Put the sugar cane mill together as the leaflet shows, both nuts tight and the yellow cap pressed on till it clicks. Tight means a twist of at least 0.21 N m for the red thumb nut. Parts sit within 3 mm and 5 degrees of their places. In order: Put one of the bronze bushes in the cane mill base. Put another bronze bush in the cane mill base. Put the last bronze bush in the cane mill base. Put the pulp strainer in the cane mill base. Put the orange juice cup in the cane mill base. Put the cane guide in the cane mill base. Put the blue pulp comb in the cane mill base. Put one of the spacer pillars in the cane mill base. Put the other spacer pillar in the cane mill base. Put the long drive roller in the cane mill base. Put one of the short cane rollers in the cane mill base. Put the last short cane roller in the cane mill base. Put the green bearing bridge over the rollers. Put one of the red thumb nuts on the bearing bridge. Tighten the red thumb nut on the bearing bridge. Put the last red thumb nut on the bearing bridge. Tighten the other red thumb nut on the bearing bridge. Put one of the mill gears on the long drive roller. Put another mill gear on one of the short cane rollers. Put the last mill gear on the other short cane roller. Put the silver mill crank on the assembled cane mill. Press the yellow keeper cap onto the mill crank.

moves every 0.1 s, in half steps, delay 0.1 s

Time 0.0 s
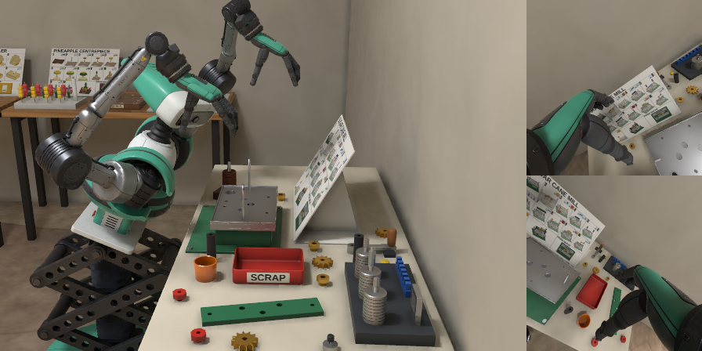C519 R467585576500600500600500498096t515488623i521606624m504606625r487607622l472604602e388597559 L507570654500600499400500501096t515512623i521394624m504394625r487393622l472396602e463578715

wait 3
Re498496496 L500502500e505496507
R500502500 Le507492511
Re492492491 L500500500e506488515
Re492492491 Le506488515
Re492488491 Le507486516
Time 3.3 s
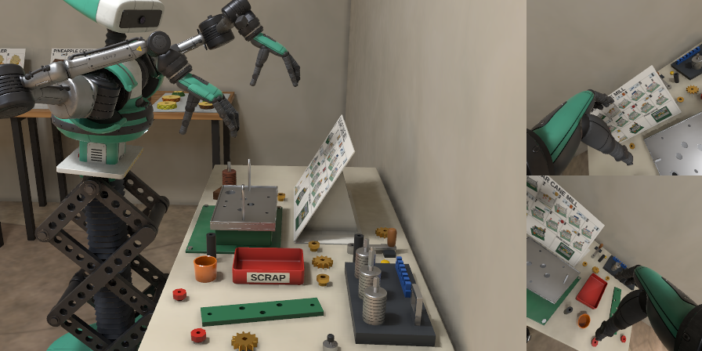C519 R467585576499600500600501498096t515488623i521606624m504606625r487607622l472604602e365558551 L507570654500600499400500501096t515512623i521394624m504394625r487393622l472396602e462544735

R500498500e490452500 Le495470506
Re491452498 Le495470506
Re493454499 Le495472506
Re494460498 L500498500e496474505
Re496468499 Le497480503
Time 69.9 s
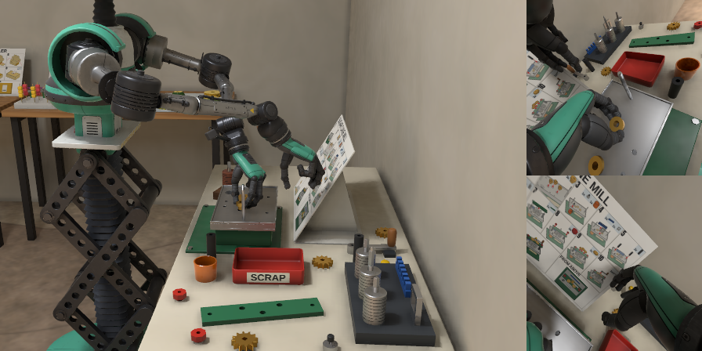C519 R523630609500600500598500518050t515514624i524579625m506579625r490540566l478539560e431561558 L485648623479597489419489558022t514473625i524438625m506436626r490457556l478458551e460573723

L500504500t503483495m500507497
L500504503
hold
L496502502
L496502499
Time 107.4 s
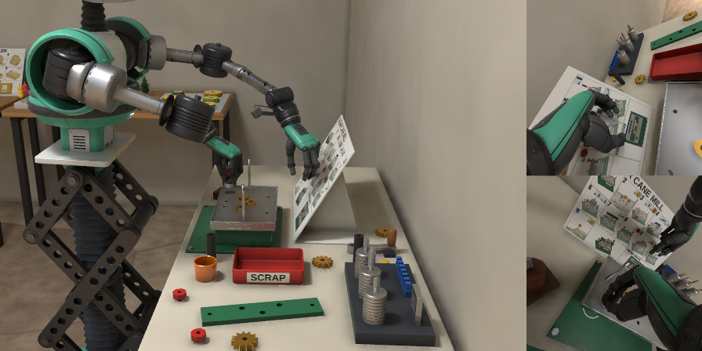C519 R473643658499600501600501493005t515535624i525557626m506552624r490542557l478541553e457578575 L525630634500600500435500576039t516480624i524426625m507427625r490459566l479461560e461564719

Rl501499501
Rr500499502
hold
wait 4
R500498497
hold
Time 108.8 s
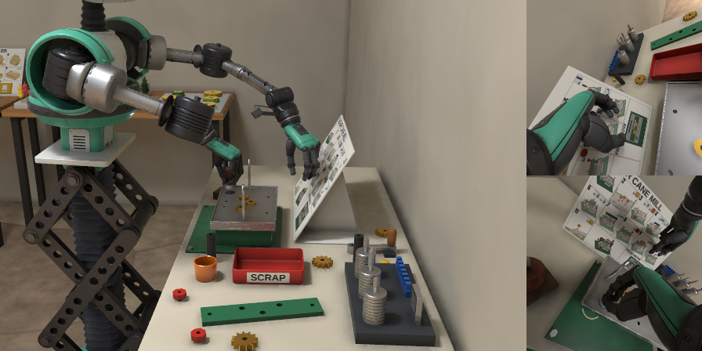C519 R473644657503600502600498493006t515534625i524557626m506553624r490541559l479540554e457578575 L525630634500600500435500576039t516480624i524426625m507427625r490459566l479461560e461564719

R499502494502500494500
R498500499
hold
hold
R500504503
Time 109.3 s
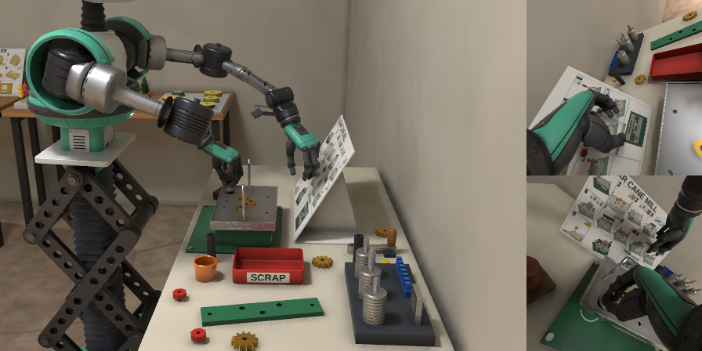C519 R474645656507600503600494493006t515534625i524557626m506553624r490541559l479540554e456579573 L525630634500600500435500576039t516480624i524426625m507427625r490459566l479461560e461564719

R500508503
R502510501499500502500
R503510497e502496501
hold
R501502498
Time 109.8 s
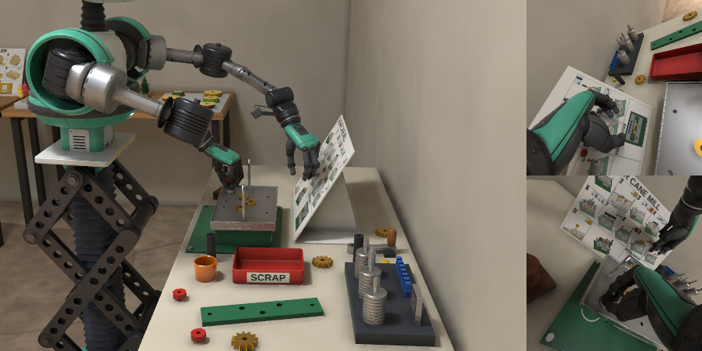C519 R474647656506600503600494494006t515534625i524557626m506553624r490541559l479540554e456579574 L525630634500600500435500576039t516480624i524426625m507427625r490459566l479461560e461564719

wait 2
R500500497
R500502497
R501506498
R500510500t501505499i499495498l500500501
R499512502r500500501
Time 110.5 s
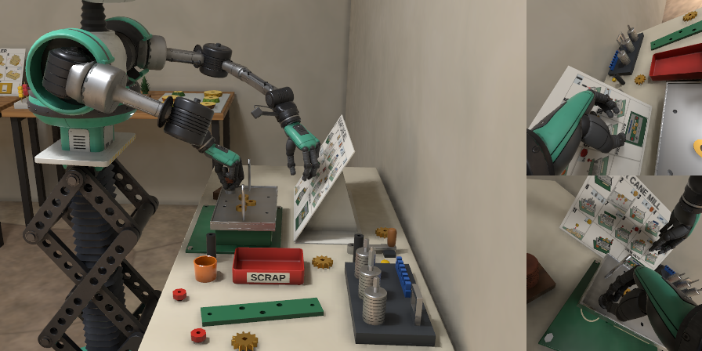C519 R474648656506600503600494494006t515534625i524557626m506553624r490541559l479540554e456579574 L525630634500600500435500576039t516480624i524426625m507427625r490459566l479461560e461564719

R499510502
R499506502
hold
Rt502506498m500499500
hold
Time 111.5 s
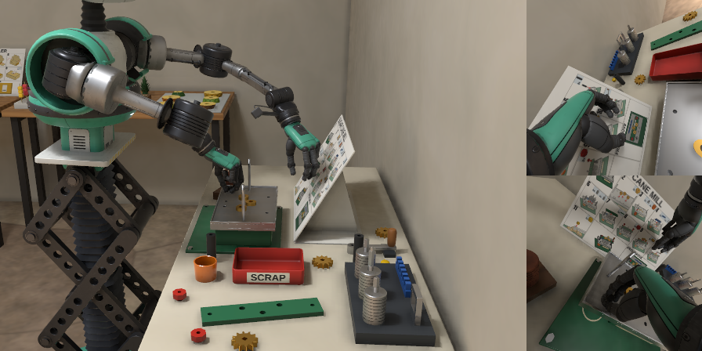C519 R474650656506600503600494494005t515534624i525557626m506553625r490541560l478540554e456580574 L525630634500600500435500576039t516480624i524426625m507427625r490459566l479461560e461564719

Rt500499500i500501500m500501500
Rt500498500i500502500m500502500
Rt500498499i500502500m500503500
Rt500497500i500503500m500504500
Rt500494500i500507500m500510501r500500502l500500502
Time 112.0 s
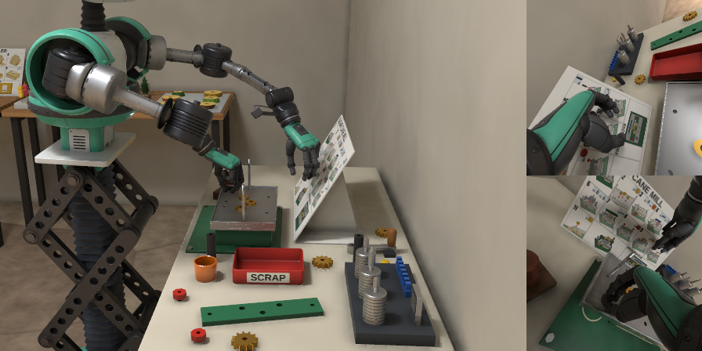C519 R474650656506600503600494494009t515532625i524559626m506554624r490541560l478540554e456580574 L525630634500600500435500576039t516480624i524426625m507427625r490459566l479461560e461564719

Rt500496500r500499503l501499503
Rm500507501r500499504l501499504
Ri499501499m500503500r500499503
Rl500500502
Rr500500502l500500501
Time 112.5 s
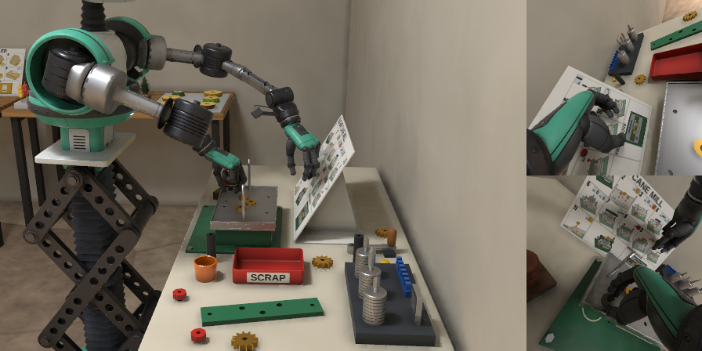C519 R474650656506600503600494494021t515528624i524565625m506565625r490540564l479539559e456580574 L525630634500600500435500576039t516480624i524426625m507427625r490459566l479461560e461564719

hold
Rt501499500
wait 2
R498494499
R498484499t500499501
R500470500
R500456500
R500458500t500501500
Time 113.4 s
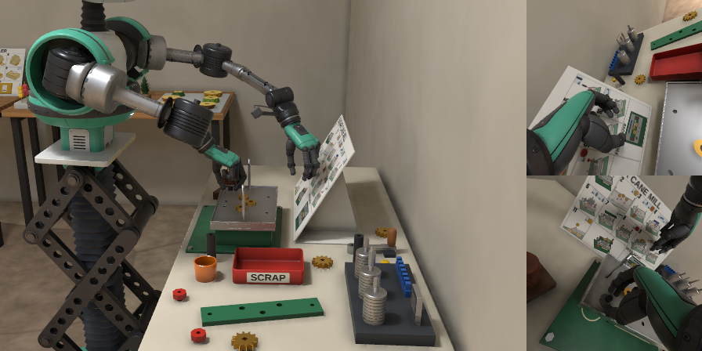C519 R474647656506600503600494493023t515527625i523565625m506565625r490540566l479539559e456579574 L525630634500600500435500576039t516480624i524426625m507427625r490459566l479461560e461564719

R500476500
hold
hold
R511486465500494500500e502476460 L500472500t499503500i499497500m500497500
R521470430499488502500e499458416 L500446500t499509500i499492500m500491500
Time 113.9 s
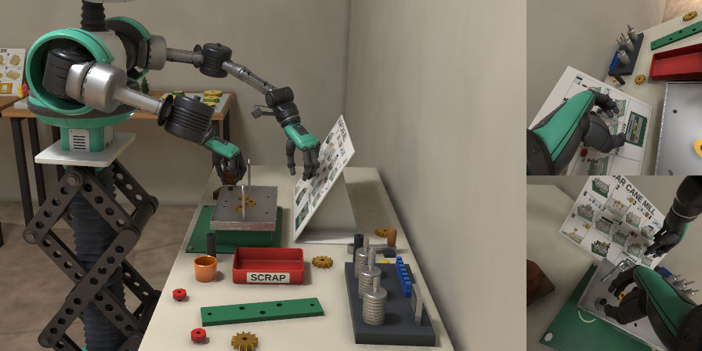C519 R474642656506600503600494493022t515528625i523565625m506565625r490540566l479539559e457577573 L525630634500600500435500576039t516480624i524426625m507427625r490459566l479461560e461564719

R529460405499486502500e489450390 L501428498t500514500i500487500m500486500
R526464405499486504500e478454391 L498436496t500515500i500485500m500485500
R526464405497486503500e468452394 L498456499
R526464408497486503500e458454396 L499482502i500495500
R526462408497484503500e449456401
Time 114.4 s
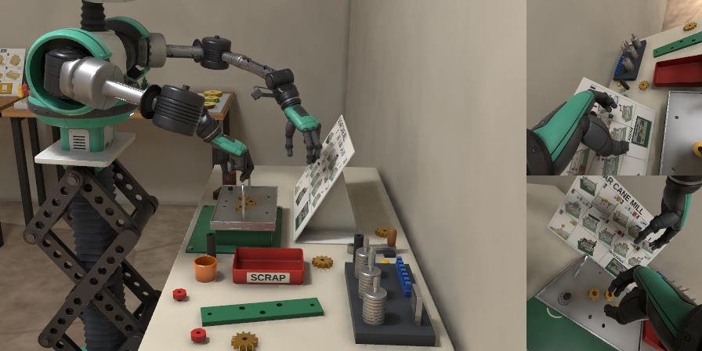C519 R480634635504600502600496505022t515528625i523565625m506565625r490540566l479539559e453566549 L525617634501600500435500576071t515496625i524410625m507410625r490459566l479461560e461559721

R528462409497484503500e441458405
R528462406499486502500e435458416
R526464408499486502500
R526464408499486504500
R524466414499486504500
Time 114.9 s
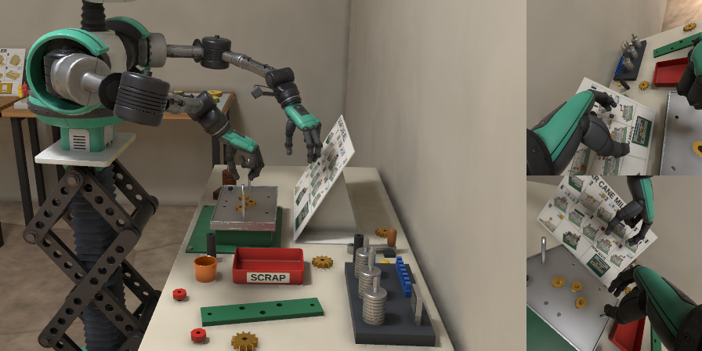C519 R486625612502600501598498517022t515528625i523565625m506565625r490540566l479539559e438556527 L525617634500600500435500576074t515498624i524409625m507409625r490459566l479461560e461559721

R516476443499490502500
R506490477
hold
hold
hold
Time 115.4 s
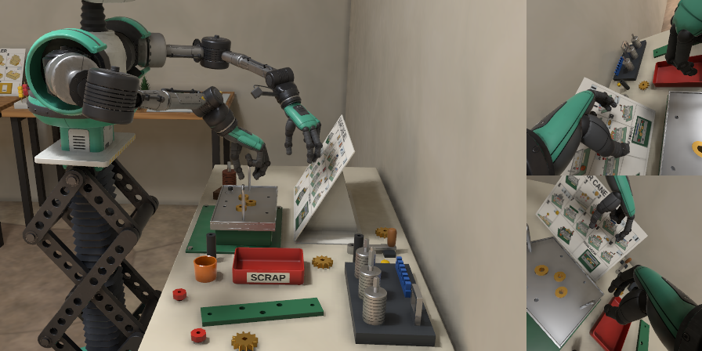C519 R489620600500600500597500525022t515528625i523565625m506565625r490540566l479539559e427553519 L525617634500600500435500576074t515498624i524409625m507409625r490459566l479461560e461559721

B500498500
B498496502
B496492506
B493487510
B492482513
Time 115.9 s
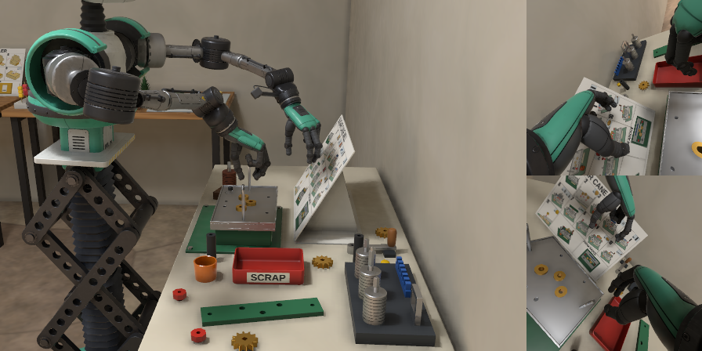C519 R489620600500600500597500525022t515528625i523565625m506565625r490540566l479539559e427553518 L525617634500600500434500575074t515498624i524409625m507409625r490459566l479461560e460559720

B489477516
L498498496 B488473520
B486469523
B485466525
B482462528
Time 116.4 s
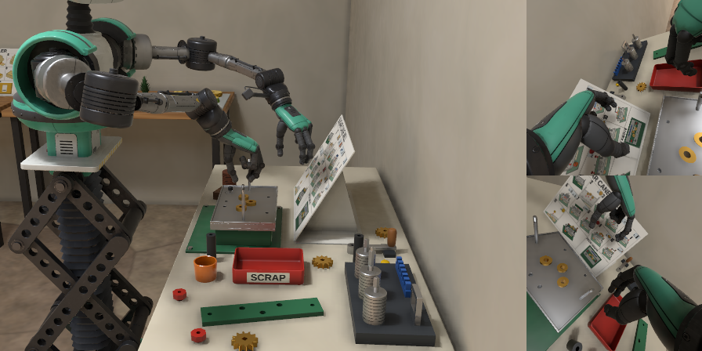C519 R485620595500600500595500531022t515528625i523565625m506565625r490540566l479539559e429553509 L519617630500600500430500571074t515498624i524409625m507409625r490459566l479461560e449559713

B481458530
B480455532
B479453534
B478451536
B477449537
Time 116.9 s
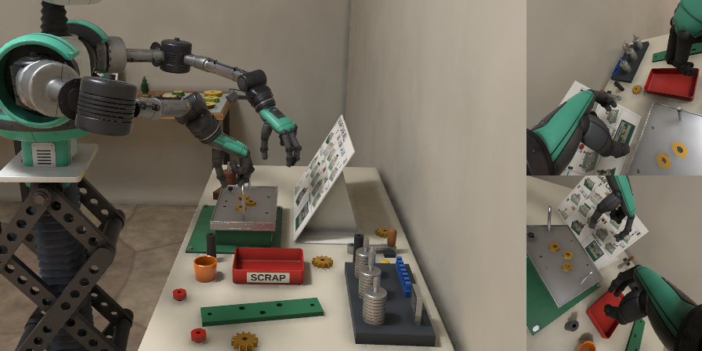C519 R479620585500600500591500541022t515528625i523565625m506565625r490540566l479539559e432553494 L508616624500600500423500563074t515498624i524409625m507409625r490459566l479461560e430559699

B477447538
B477447539
B477446539
B476447539
B476447538
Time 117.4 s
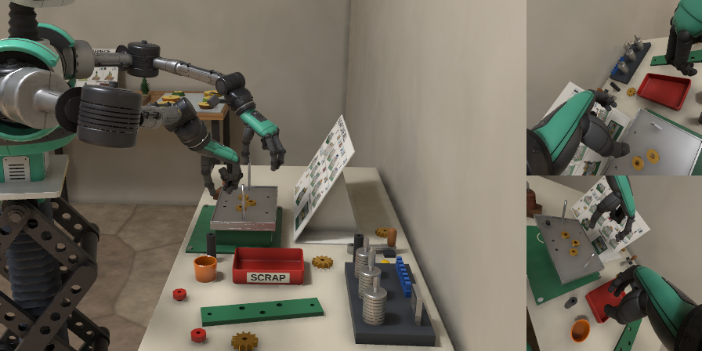C519 R472620572500600500585500552022t515528625i523565625m506565625r490540566l479539559e438553475 L496616614500600500415500553074t515498624i524409625m507409625r490459566l479461560e410559678

B477448538
B477448537
B478451536
B479453534
B481456532
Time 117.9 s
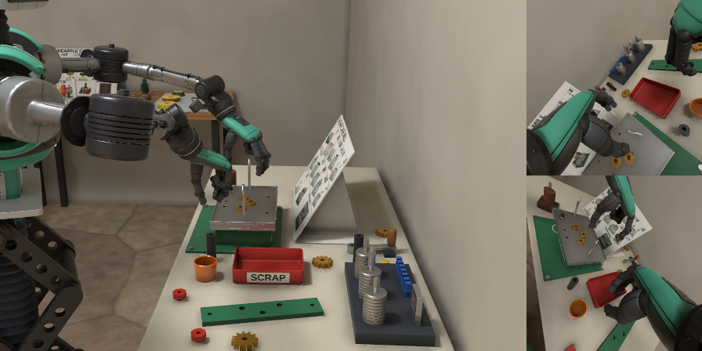C519 R468620558500600500578500563022t515528625i523565625m506565625r490540566l479539559e446553458 L486616603500600500409500541074t515498624i524409625m507409625r490459566l479461560e392559655

B481458530
B482462527
B484465525
B486470522
B488474520
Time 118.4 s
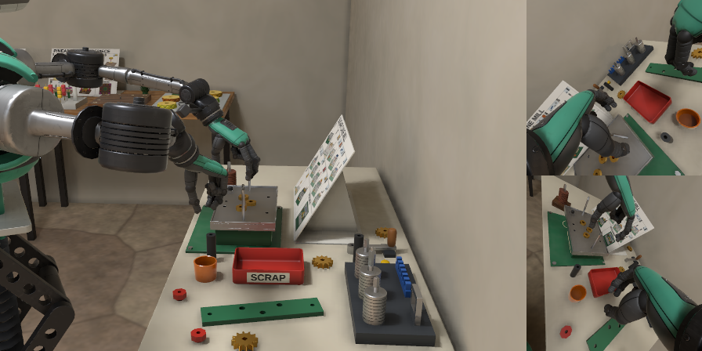C519 R466620546500600500571500570022t515528625i523565625m506565625r490540566l479539559e454553445 L479616594500600500405500532074t515498624i524409625m507409625r490459566l479461560e380559636

B490478516
B492482513
B494487509
B496492506
hold
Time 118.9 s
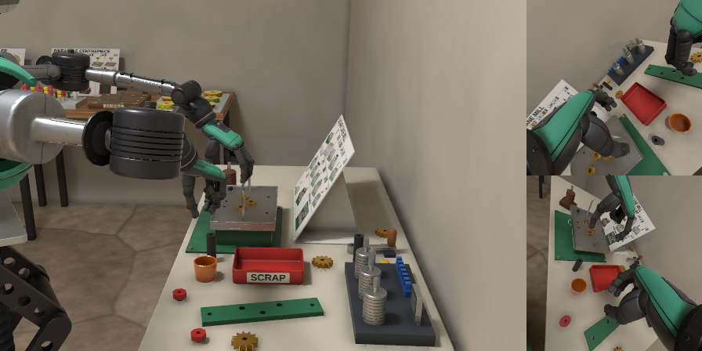C519 R465620541500600500567500574022t515528625i523565625m506565625r490540566l479539559e459553439 L476616588500600500404500527074t515498624i524409625m507409625r490459566l479461560e375559626

hold
hold
L495512493491486495500
L490524481482474493500
L485534475478466492500
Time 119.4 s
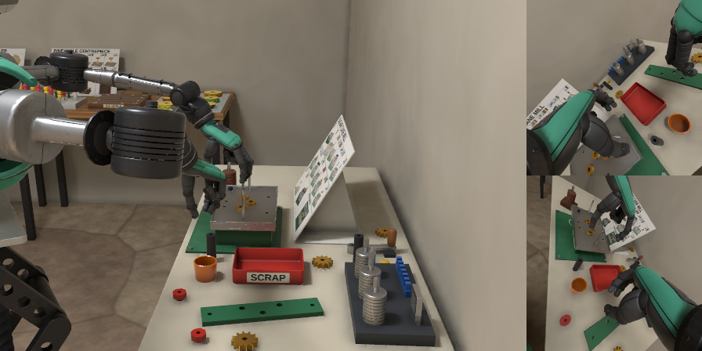C519 R465620541500600500567500575022t515528625i523565625m506565625r490540566l479539559e459553438 L476617588501600499403501523074t515498624i524409625m507409625r490459566l479461560e374559625

L486534476479466491500
L485534477478466489500
L485534477478466489500
L485532477476466491500
L486532476476466491500
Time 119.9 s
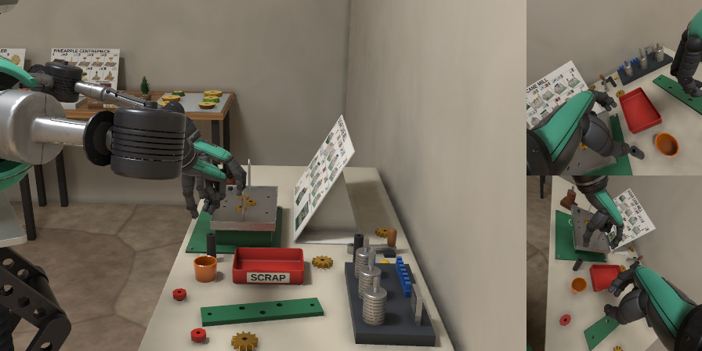C519 R465620541500600500567500575022t515528625i523565625m506565625r490540566l479539559e459553438 L473625582512598481401511493074t515498624i524409625m507409625r490459566l479461560e368567627

L486532476476466491500
L486534476479466491500
L486534476479466491500
L486534476478466489500
L486534476476464491500e482554480
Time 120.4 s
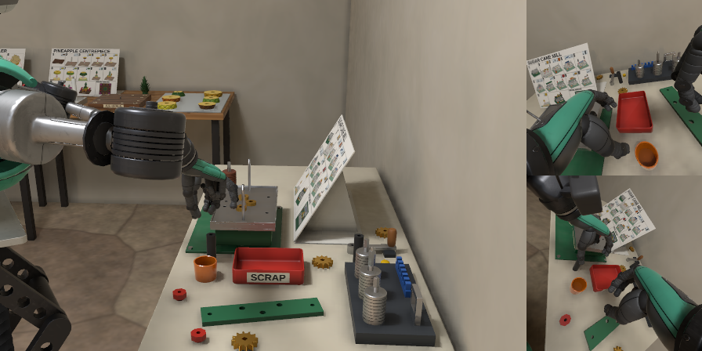C519 R465620541500600500567500575022t515528625i523565625m506565625r490540566l479539559e459553438 L470633575526591469408514463074t515498624i524409625m507409625r490459566l479461560e362580625

L485534475476464491500
L486534473479466491500
L486536473479466491500
L485534475478466489500
L485536475476466491500
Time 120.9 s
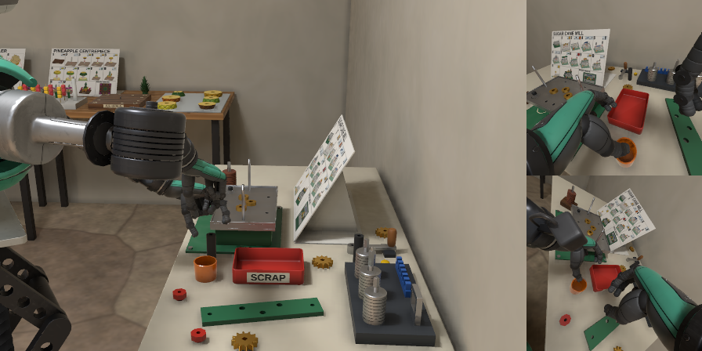C519 R465620541500600500567500575022t515528625i523565625m506565625r490540566l479539559e459553438 L467642569544582462425510435074t515498624i524409625m507409625r490459566l479461560e358594619

L485534475478466492500
L487536474479466491500e490546458
L491542480485474493500
L493546486491484495500
L497536495494492498500
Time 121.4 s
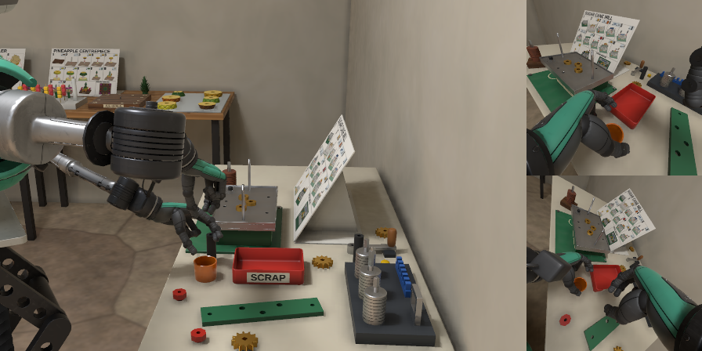C519 R465620540500600500567500574022t515528625i523565625m506565625r490540566l479539559e459553438 L464651563560571463446502416074t515498624i524409625m507409625r490459566l479461560e354606610

L498518499
L500504500
hold
hold
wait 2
L498514506t500499500i500501500m500501500
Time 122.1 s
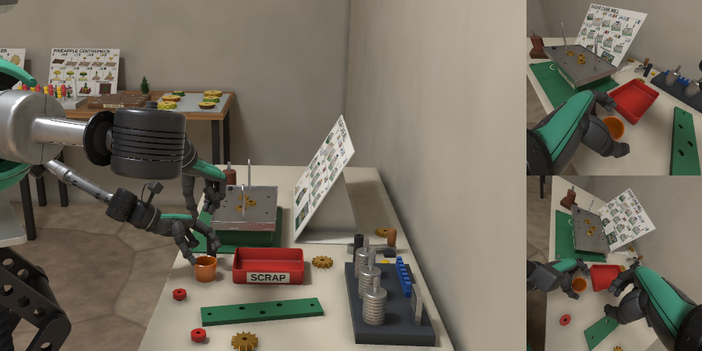C519 R465620540500600500567500575022t515528625i523565625m506565625r490540566l479539559e459553438 L463656562562569463449500414074t515498624i524409625m507409625r490459566l479461560e353609607

L497528513502500501500t500494500i500504500m500503500r500500499l500499499
L495538512t500498500i500503500m500502500r500501500l500499500
L499536504t500496500i500503500m500502500
L500538500t500501500i500500501l500500501e503506490
L500534500i500499500e505504491
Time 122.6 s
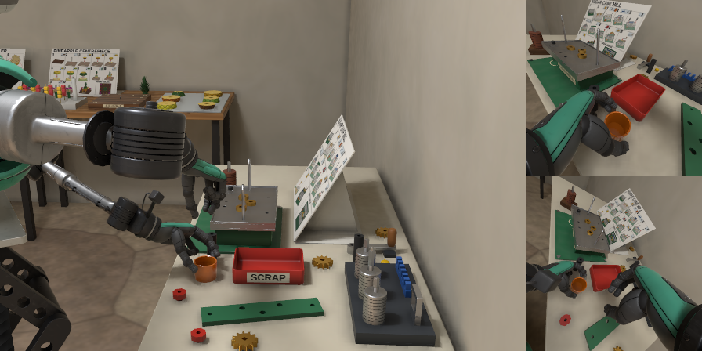C519 R465620541500600500567500575022t515528625i523565625m506565625r490540566l479539559e459553438 L463663564561570463449500414068t515494625i524412625m507411625r490460566l479460559e352610606

L499522502t500501500i500499500
hold
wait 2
L500500500
Lt500498500i500502500m500503500
Lt500496500i500505500m500505500
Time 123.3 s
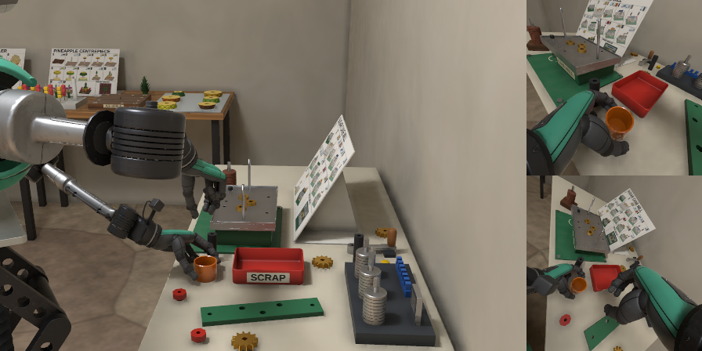C519 R465620541500600500567500575022t515528625i523565625m506565625r490540566l479539559e459553438 L463667564561570463449500414069t515495625i524411625m507411625r490460566l479461560e352611604

Lt500496500m500505500
Lt500496500i500505500m500505500
Lt500496500i500505500m500505500
Lt500496500i500505500m500505500
Lt500496500i500505500m500505500
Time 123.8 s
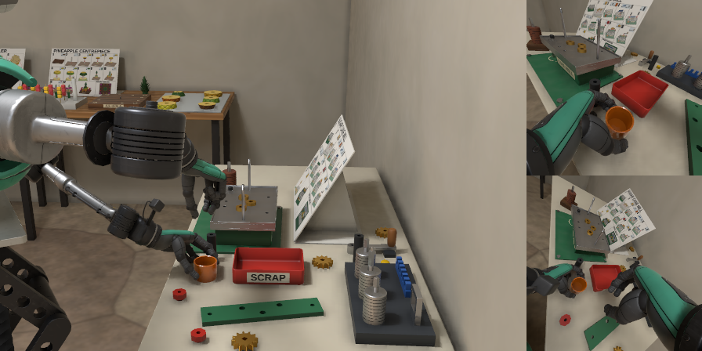C519 R465620541500600500567500575022t515528625i523565625m506565625r490540566l479539559e459553438 L463667564561570463449500414057t515490625i524418625m507418625r490460566l479461560e352611604

Lt500496500i500505500m500505500
Lt500501500i500505500m500505500
Lt500497500i500501500m500501500
Lt500489499i499503499m500503499r500499498l500500498
Lt501481497i499505499m500505498r500500497
Lt501481497i499507499m500507498l501500497
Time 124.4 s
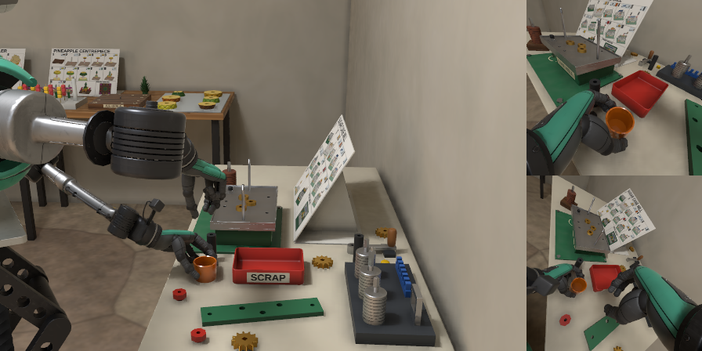C519 R465620541500600500567500575022t515528625i523565625m506565625r490540566l479539559e459553438 L463667564561570463449500414050t515488625i524423625m507423625r490460566l479461560e352611604

Lt501482497i500510499m500509498r500500497
Lm499510498r500500497l501499497
Lr500500497
Lr500500497l500500498
Lm500509498r500500497l500500498
L500484500
L500458500r500499498l500499498
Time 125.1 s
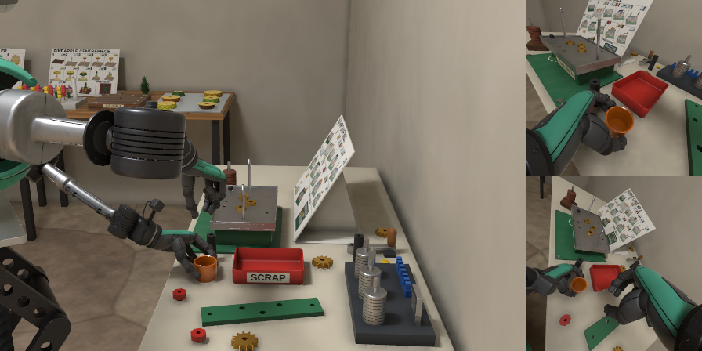C519 R465620541500600500567500575022t515528625i523565625m506565625r490540566l479539559e459553438 L463667564561570463449500414048t515486624i524423625m506423625r490460560l479460554e352611604

L500426500
L500402500e503474531
L499390502r499499499l500499498e508470535
L498390509e508468535
L498404519500498500500e503472531
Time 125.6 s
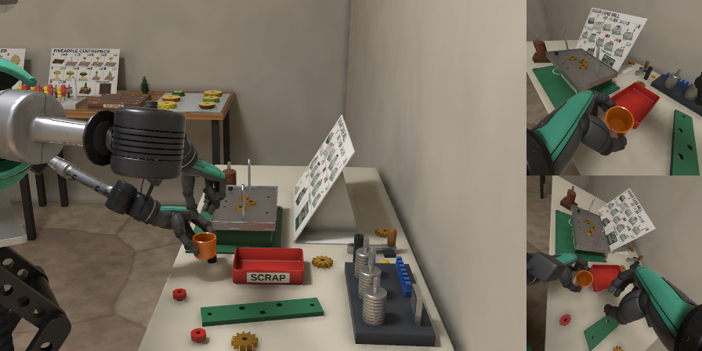C519 R465620541500600500567500575022t515528625i523565625m506565625r490540566l479539559e459553438 L463649564562570464449500414048t515486624i524423625m506423625r490459558l479459552e353606610

L499418536500494500500t502482498r500499499e497470529
L496440556500492500500e489470530
L494458573500490500500e477470531
L493476590500488500500e469472532
L493488603500484500500e465472531
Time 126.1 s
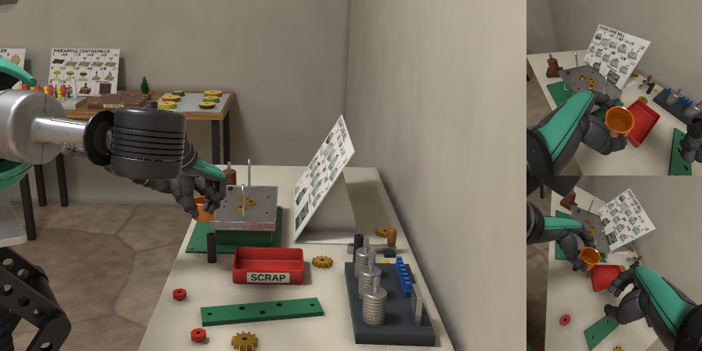C519 R465620540500600500567500575022t515528625i523565625m506565625r490540566l479539559e459553438 L462631575563570467453500412048t515486625i524423625m506424625r490458556l478458551e351599618

L491498612500484500500e462472528
L490500613500482500500e464472525
L490500613500482500500
L490498613500482500500
L491500615500484500500
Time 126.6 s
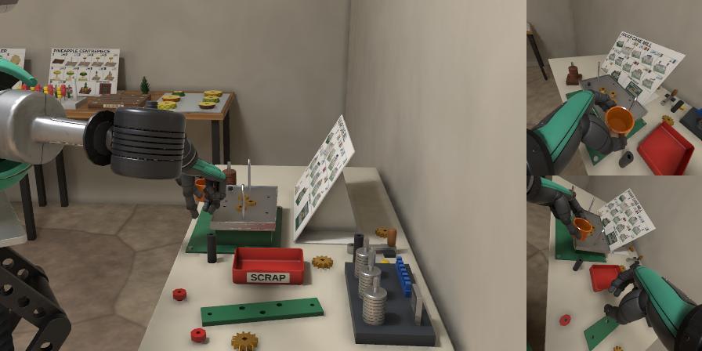C519 R465620541500600500567500575022t515528625i523565625m506565625r490540566l479539559e459553438 L461629602567570476466500406048t515486625i524423625m506424625r490458556l478458551e342592624

L491500612500484500500e479476516
L491500612500482500500e483476514
L491498615500482500500e487478513
L490498613500484500500e491482508
L491500612500484500500e495486506
